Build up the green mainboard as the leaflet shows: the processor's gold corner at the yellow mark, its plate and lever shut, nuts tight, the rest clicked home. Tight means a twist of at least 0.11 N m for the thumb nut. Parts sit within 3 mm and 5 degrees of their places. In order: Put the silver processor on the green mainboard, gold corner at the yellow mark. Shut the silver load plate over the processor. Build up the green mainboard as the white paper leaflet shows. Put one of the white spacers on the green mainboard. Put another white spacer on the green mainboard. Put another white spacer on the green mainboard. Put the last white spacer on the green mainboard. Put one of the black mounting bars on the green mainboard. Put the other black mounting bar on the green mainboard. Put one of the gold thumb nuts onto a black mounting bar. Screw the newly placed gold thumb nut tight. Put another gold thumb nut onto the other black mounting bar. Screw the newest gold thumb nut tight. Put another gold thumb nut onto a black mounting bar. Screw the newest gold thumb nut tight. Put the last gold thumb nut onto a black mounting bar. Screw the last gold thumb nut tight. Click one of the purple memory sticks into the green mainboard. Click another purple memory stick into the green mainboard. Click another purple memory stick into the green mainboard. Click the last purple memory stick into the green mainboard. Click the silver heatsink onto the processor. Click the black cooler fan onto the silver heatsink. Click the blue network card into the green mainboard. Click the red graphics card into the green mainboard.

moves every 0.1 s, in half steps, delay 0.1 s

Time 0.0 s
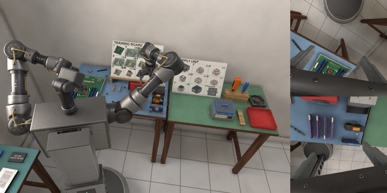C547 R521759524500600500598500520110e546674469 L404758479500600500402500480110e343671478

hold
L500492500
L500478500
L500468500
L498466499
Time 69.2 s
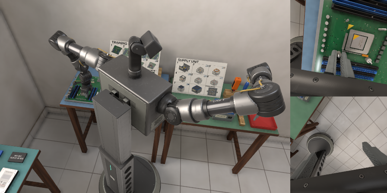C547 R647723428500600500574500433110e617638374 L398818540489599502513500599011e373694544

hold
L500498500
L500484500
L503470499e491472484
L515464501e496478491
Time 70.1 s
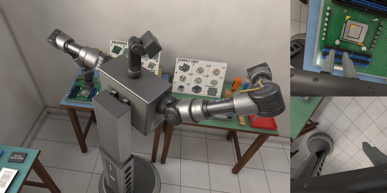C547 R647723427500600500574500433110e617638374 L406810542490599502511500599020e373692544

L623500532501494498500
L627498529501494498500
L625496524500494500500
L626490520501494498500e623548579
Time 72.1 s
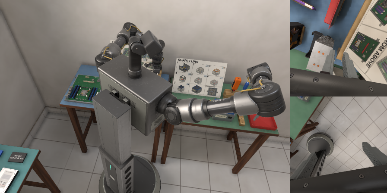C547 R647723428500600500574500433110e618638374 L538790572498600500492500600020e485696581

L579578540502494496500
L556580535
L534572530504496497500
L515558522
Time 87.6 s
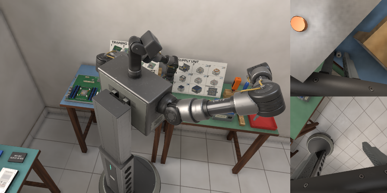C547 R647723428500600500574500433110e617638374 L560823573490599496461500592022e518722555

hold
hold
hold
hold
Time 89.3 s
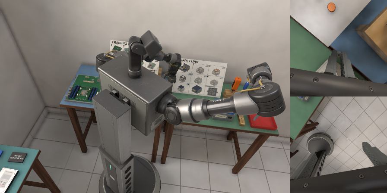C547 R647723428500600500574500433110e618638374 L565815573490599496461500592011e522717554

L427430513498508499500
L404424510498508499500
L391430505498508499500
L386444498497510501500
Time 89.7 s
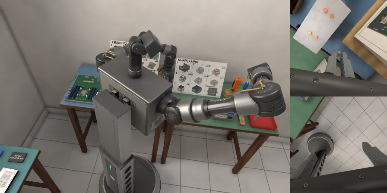C547 R647723428499600500574501433110e618638374 L552800575491600497466500594011e504702571

L379462492497510501500
L377478489499510502500e386478543
L372490484499510502500e390482532
L372496481499510502500e392488524
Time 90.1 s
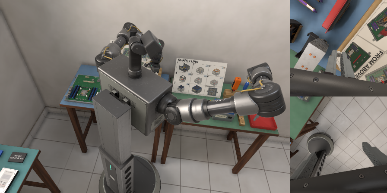C547 R647723428499600500574501433110e617638374 L523791573491600498474500597011e473693584

L370498480499508502500e386496518
L374498480497508501500e386498509
L374500478499510502500
L375504479499510502500
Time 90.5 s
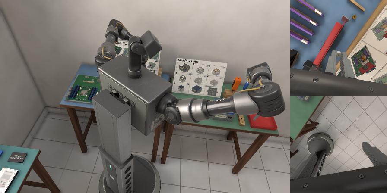C547 R647723428499600500574501433110e618638374 L498790569491600498480500598011e454693587

L374510480500510500500
L374516480500510500500
L377520480499510502500
L377522480499510502500
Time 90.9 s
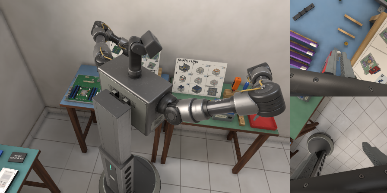C547 R647723428499600500574501433110e617638374 L471792565491600499488500599011e427696583

L379522481500508500500
L377522480500508500500
L379522476500510500500
L376520472501510503500
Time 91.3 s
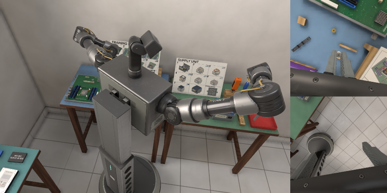C547 R647723428499600500574501433110e617638374 L444797561491600500495500600011e398700570

L377516471501510503500e388494388
L379512467500510500500e397484375
L380510465500510500500e414480368
L380510465502510501500e425482365
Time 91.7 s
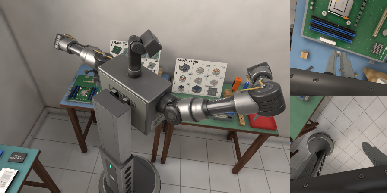C547 R647723428500600500574500433110e618638374 L417801554490600500502500600011e373699545

L383512465500510500500e442484367
L386514464500508500500e456486379
L402516470500508500500e471492405
Re500500500 L424518477499508502500e484498432
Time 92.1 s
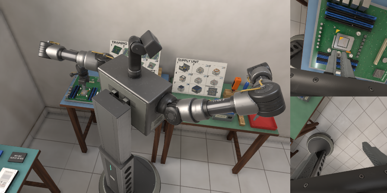C547 R647723428500600500574501433110e618638374 L391803546490600501509500600011e361695516

L455520487
L477522492
L489520499
L497516501
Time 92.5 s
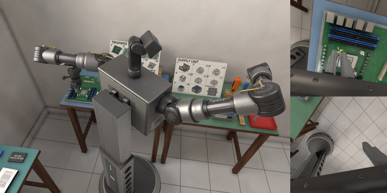C547 R647723428500600500574500433110e618638374 L380808542490599501513500599011e359696507

L500510500
L502506501
hold
hold
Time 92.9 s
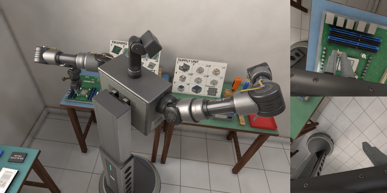C547 R647723428500600500574500433110e618638374 L379811542489599501513500599011e359698508

hold
L501502498
hold
L500504500
L500508500
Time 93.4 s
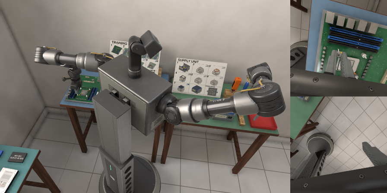C547 R647723428500600500574500433110e618638374 L380811542489599501512500599011e359698508

L500510500
L498510499
L498510499
L500508500
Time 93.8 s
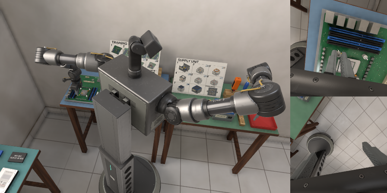C547 R647723428500600500574500433110e618638374 L379813542489599501512500599011e359699508

L500508500
L500510500
L500510500
L500508500
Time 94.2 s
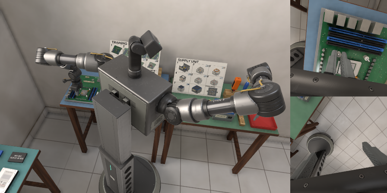C547 R647723428500600500574500433110e618638374 L379815542489599501512500599011e359701509

L500508500
L500510500
L500510500
L500510500
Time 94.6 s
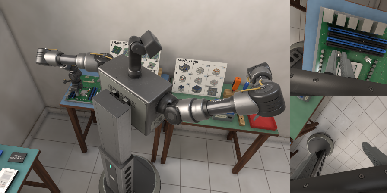C547 R647723428500600500574500433110e618638374 L379817542489599501512500599011e359702510

hold
L500502500
L500500500
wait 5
L500500500500500500508
hold
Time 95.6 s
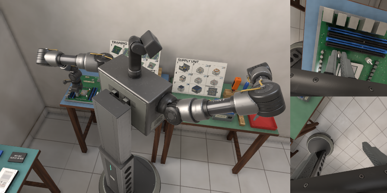C547 R647723428500600500574500433110e618638374 L379818542489599501512500599011e359703510

hold
hold
L500490500
L500474500
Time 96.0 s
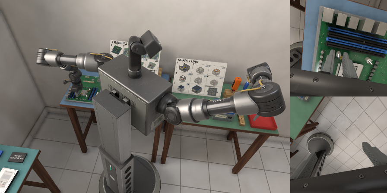C547 R647723428500600500574500433110e618638374 L379818542489599501512500599019e359703510

L504462509
L514456525501496498500
L527464555501490498500
L542480591501484498500e519506578
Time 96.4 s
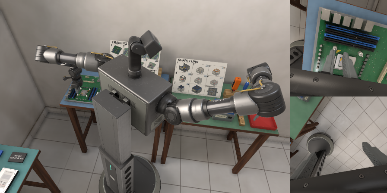C547 R647723427500600500574500433110e618638374 L381810546490600501510500599019e359698511

L551494616502482496522e531518598
L554500624500482496500e541518606
L556502625500480496500e553514612
L556504621501480494500e559506606
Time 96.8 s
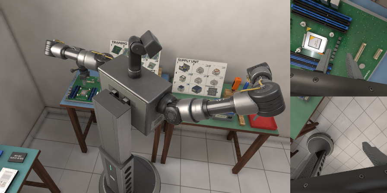C547 R647723428500600500574500433110e618638374 L392808571493600501497499600041e366700531

L557504622501480494500e569500605
L556504621500480496500e578498601
L555506622500480496500
L554508620500482496500
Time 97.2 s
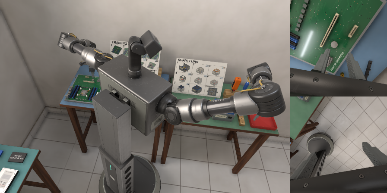C547 R647723428500600500574500433110e618638374 L404809598497600500481500598041e381701554

L550510611502484496500
L542512595501486498500
L531514573503488499500
L518518551
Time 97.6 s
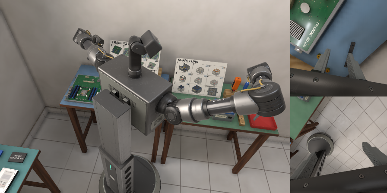C547 R647723428500600500574500433110e618638374 L416812623500600499468501595041e406705574

L506518531502498501500
L502516517
L502512510
L500506504
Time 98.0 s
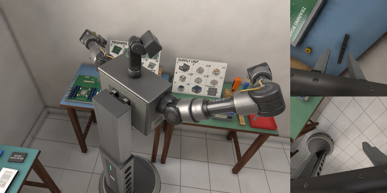C547 R647723428500600500574500433110e618638374 L417816627500600500467500595041e412708577

L499502502
hold
L500500500
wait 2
L500512500
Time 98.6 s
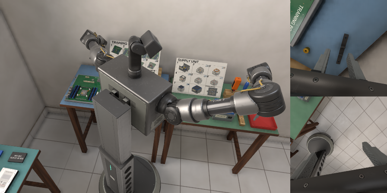C547 R647723428500600500574500433110e618638374 L417816628500600500468500595041e413709577

L502524501500502500500
L502526501
L500524500
L500520500
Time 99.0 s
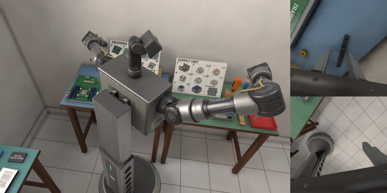C547 R647723428500600500574500433110e618638374 L417821628500600500468500595041e415712578

L500514500
L500508500
hold
L500500500
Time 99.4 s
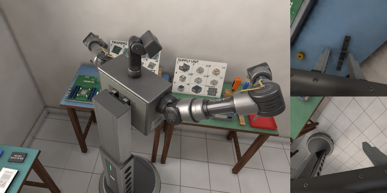C547 R647723428500600500574500433110e618638374 L417824628500600500468500595041e416714578

L500500500500500500467
hold
hold
hold
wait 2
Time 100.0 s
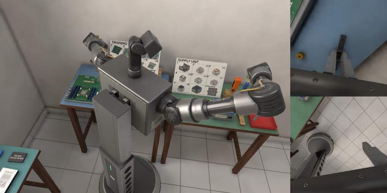C547 R647723428500600500574500433110e618638374 L417824628500600500468500595012e416714578

hold
L500500500500500500496
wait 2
L494488494
L485476485
L478464473500494500500
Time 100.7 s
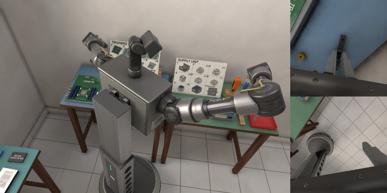C547 R647723428500600500574500433110e618638374 L416822627500600500468500595011e415713578

L474458455500486500500
L476458426499472497500
L476462401498460499500
L476470387498452499500
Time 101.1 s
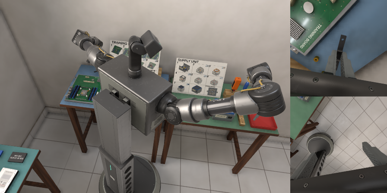C547 R647723428500600500574500433110e618638374 L411814615500600500454500589011e400705571

L479478382498450499500
L480484380498450499500
L479486378500448500500
L479488378500448500500e437484414
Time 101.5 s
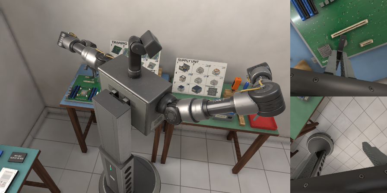C547 R647723428500600500574500433110e618638374 L406809589499600500424499565011e381699554

L478488379498450499500
L480490385499452497500
L481494392498454499500
L483500409498460499500e469494436
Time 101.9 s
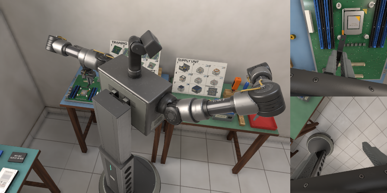C547 R647723428500600500574500433110e618638374 L402807563500600501406500533011e368696536

L487506427498468499500
L492514455498482499500
L495520479500492500500
L498520495
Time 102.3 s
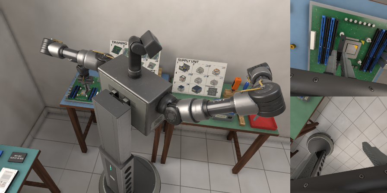C547 R647723427500600500574500433110e618638374 L399809550500600500401500513011e363695525

L500516500
L500510500
L501504498
L501502498
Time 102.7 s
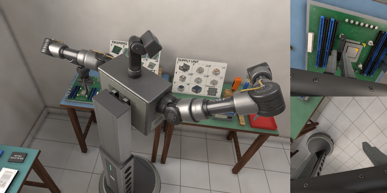C547 R647723428500600500574500433110e618638374 L399812549500600500401500513011e364696526

hold
hold
hold
hold
L500502500
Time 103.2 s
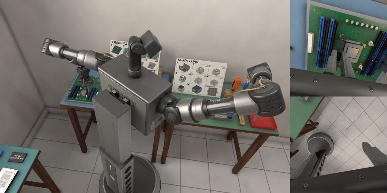C547 R647723428500600500574500433110e618638374 L399812549500600500401500513011e364696527

L500506500
L500508500
L500508500
L500510500
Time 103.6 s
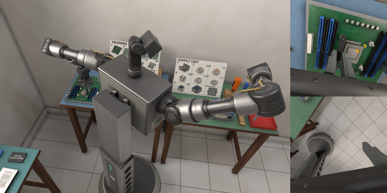C547 R647723428500600500574500433110e618638374 L399813549500600500401500513011e364697528

L500510500
L500510500
L500510500
L500510500
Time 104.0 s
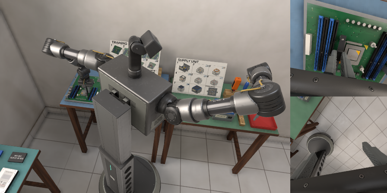C547 R647723428500600500574500433110e618638374 L399815549500600500401500513011e365698529

L500508500
hold
L500500500
hold
hold
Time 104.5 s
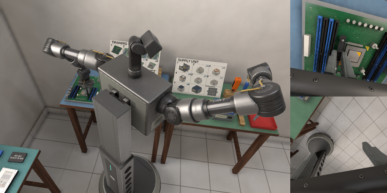C547 R647723428500600500574500433110e618638374 L399817549500600500401500513011e366698530

hold
hold
hold
L500500500500500500510
L500500500500500500509
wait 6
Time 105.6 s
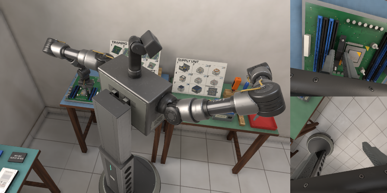C547 R647723428500600500574500433110e618638374 L399817549500600500401500513020e366698530

L500498500
L500488500
L503476499
L516468500
L531464501
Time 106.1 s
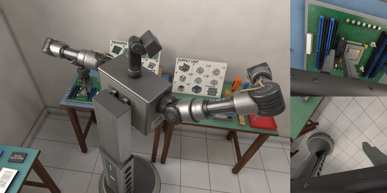C547 R647723428500600500574500433110e618638374 L401812549500600500401500513020e365696528

L548468503
L559476504
L553484503
L540490501
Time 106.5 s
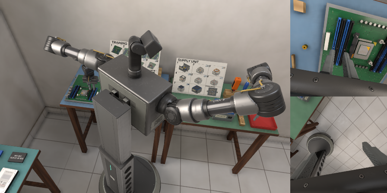C547 R647723428500600500574500433110e618638374 L411807550500600500401500513020e367696533

L527494501
L518496500
L512496499
L509498500
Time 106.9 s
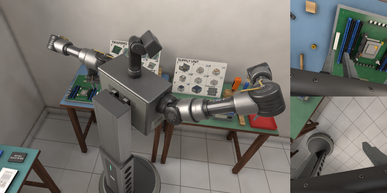C547 R647723428500600500574500433110e618638374 L416806550500600500401500513020e370697538

hold
hold
hold
hold
R500496500 L500496500
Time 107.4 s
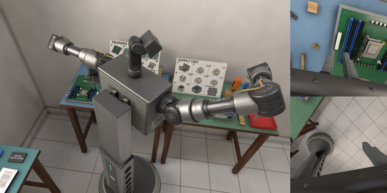C547 R647723428500600500574500433110e618638374 L417805550500600500401500513020e370697539

R500484500e500484500 L500482500e497488496
R500466500e500466500 L500466500e497470496
R500454500e500456500 L500456500e499458497
R498452499e497454501 L498452499e499456497
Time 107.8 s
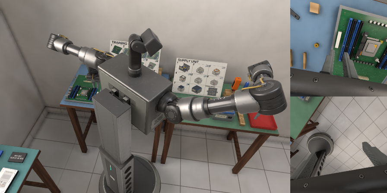C547 R647719428500600500574500433110e617635374 L417801550500600500401500513020e370694539

R498456499e498458499 L500456500e499458497
R500468500e503464499 L500468500e503462504
R502486501e504480500 L502484501e503478506
hold
